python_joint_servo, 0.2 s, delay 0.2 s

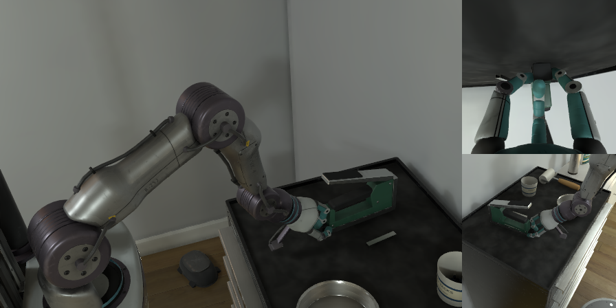R joints -18 61 109 -36 -54, 546 158 30, 69 22 -69, 14 89 42, 22, tips 0 -14 124, 21 12 129, 12 -7 99. Torso joints 795. Camera 214 -641 837, 15 81 -57, 96 -25 -11
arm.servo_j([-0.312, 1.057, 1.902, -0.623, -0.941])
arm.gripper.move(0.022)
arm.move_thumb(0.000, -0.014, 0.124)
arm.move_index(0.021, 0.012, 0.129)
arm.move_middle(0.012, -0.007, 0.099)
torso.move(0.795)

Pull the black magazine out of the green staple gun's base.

arm.servo_j([-0.313, 1.061, 1.898, -0.624, -0.941])
arm.gripper.move(0.005)
arm.move_thumb(0.000, 0.013, 0.110)
arm.move_index(0.007, 0.004, 0.125)
arm.move_middle(0.012, -0.007, 0.098)
